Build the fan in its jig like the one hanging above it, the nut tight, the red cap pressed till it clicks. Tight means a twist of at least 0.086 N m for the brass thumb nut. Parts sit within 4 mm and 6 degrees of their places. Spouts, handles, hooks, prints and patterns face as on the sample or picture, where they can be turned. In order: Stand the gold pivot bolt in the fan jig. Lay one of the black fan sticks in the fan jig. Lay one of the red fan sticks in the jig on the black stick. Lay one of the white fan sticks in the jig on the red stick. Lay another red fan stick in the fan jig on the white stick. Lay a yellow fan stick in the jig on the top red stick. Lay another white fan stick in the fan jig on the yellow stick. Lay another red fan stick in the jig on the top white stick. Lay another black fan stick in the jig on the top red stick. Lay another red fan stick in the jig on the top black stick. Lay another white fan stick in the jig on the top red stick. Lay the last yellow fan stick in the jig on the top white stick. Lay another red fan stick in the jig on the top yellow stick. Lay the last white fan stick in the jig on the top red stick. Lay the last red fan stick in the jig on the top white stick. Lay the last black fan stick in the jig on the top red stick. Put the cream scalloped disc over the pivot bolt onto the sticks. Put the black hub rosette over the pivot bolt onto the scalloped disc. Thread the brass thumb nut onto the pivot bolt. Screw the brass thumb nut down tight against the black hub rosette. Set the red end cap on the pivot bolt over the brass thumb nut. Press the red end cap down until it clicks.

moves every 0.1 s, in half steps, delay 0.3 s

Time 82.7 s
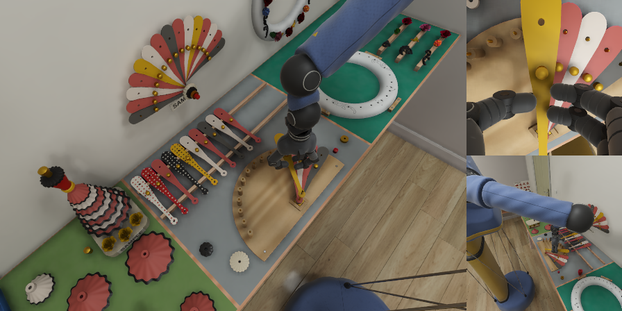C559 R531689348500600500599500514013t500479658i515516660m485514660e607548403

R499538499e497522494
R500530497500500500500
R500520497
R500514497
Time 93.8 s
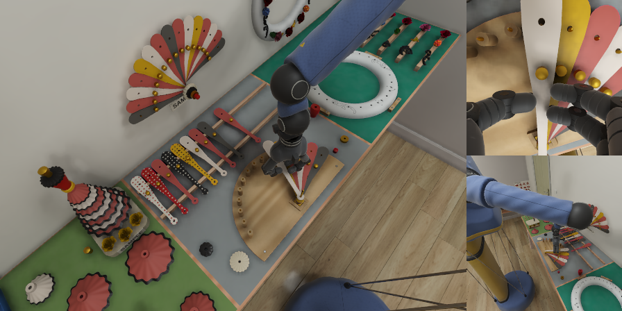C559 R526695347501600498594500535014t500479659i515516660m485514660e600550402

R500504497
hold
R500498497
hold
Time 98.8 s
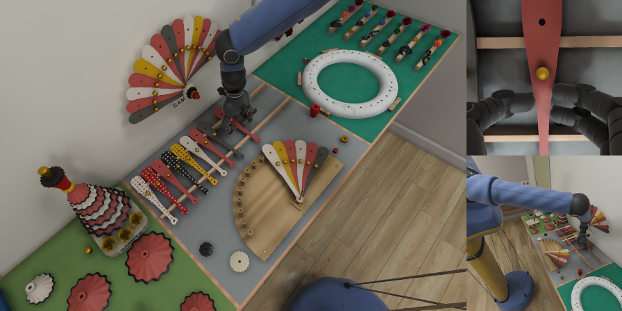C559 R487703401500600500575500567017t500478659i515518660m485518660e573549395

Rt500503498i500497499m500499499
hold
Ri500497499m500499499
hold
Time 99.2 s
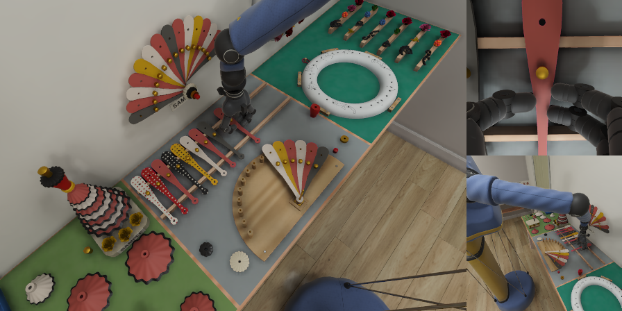C559 R487703401500600500575500567015t500478659i515517660m485514660e573549395

hold
R504486496
R509472492
R514448483
R520430475500502500500
R527414465500504500500
R534412455499506499500
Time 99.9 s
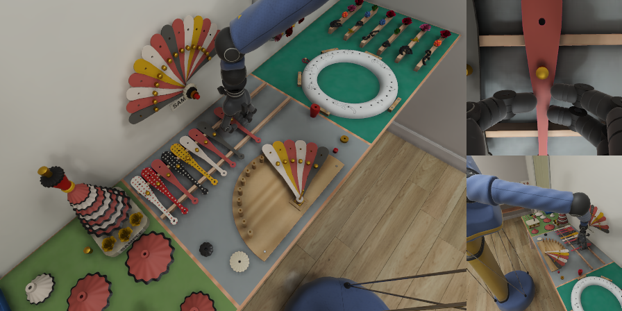C559 R488701401500600500575500567013t500480659i515517660m485514660e575547396

R543426438499508499500
R550448423499510499500
R556474414500510497500
R557490410499510499500e528502506
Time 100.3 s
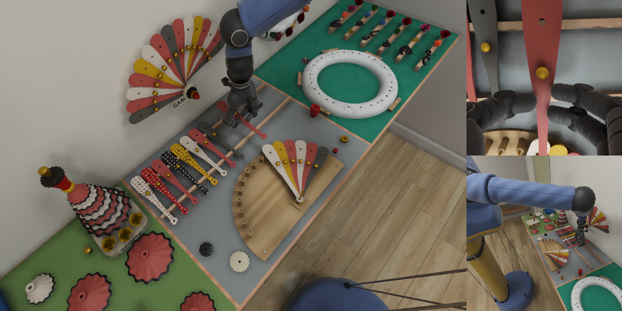C559 R494685394499600500576500565013t500480659i515517660m485514660e584537401

R559500406499508499500
R561500406499508499500
R561500406499510499500
R559498408499510499500
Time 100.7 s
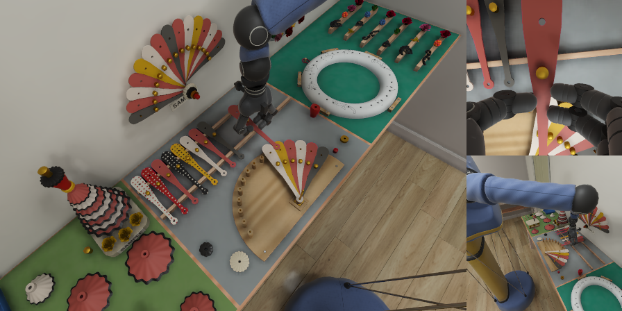C559 R504678378500600501581500559013t500480659i515517660m485514660e593534403

R556500414499508499500e514516500
R547502425499506499500e508512500
R534504446
R520504466500502500500
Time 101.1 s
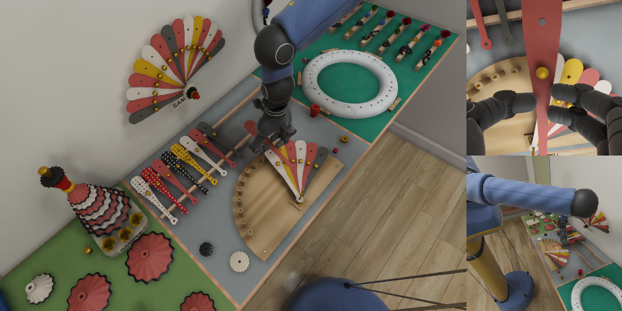C559 R517678359500600501584500554013t500480659i515517660m485514660e598537404

R509502483
hold
R500498497499500499500
hold
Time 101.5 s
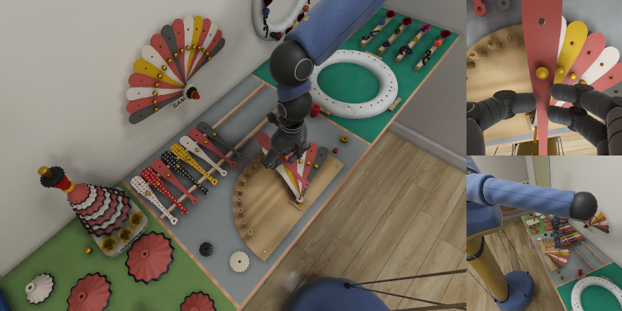C559 R524679347500600500586500551013t500480659i515517660m485514660e599539404

hold
R490496490
R482496484
R482498484
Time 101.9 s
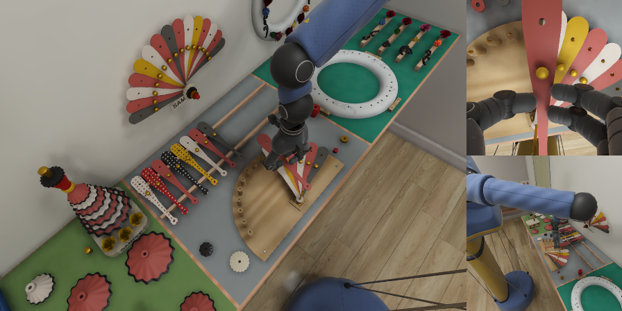C559 R525680347501600500586500551013t500480659i515517660m485514660e599540403

hold
R499506496
R500512497i500496498
R500510497
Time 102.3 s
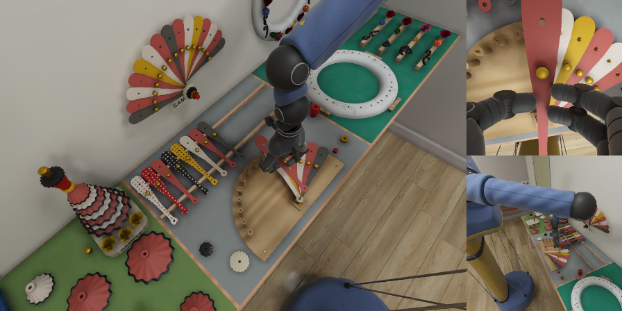C559 R522680345501600500586500551013t500480659i515517660m485514660e596540403

hold
hold
hold
R500514497
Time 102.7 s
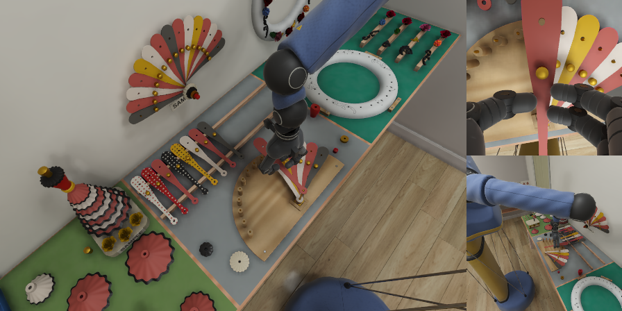C559 R522682344501600500586499551013t500480659i515516660m485514660e595542402

R500530497
R500534497
R500526497
R500512497501500501500
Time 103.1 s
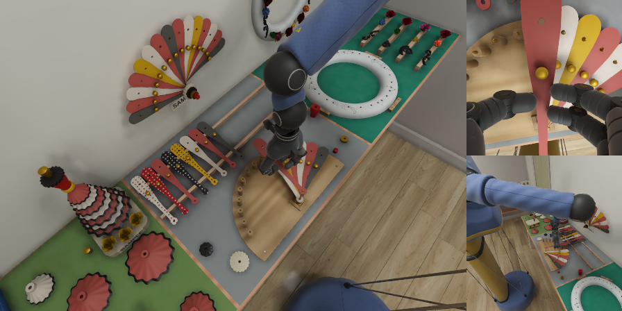C559 R522684344501600500586499551013t500480659i515516660m485514660e595542402

hold
hold
hold
R500510497
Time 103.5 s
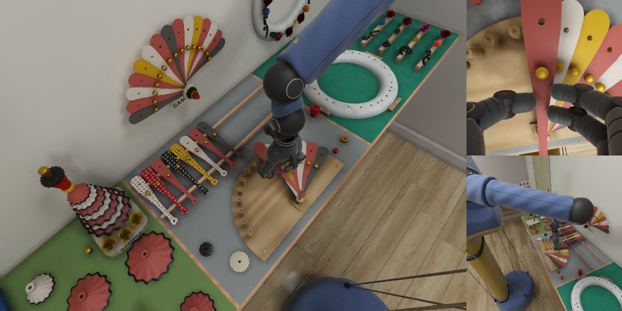C559 R522689344500600500586500551013t500480659i515516660m485514660e594546401

R500524497499500499500
R500534497
R497534497499498499500e492518494
R499528499
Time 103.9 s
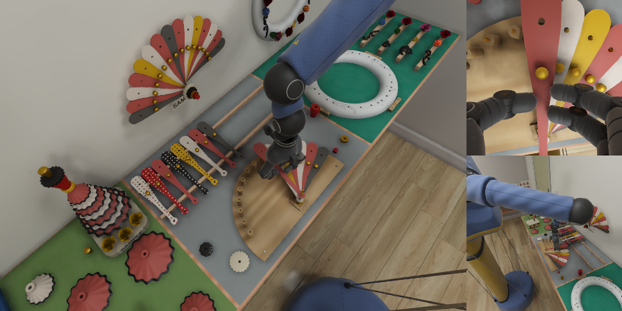C559 R522690344501600500586500551013t500480659i515516660m485514660e594547401

R500518497
R503508497
hold
R500498497
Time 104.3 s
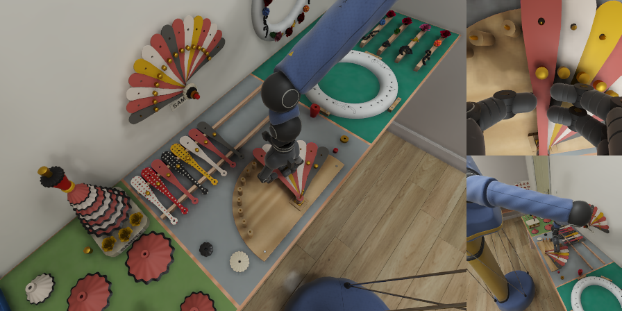C559 R521697344502600499586499552013t500480659i515516660m485514660e592551400

hold
hold
hold
Rt500501500i500498499
Rt500501500i500499500m500499500
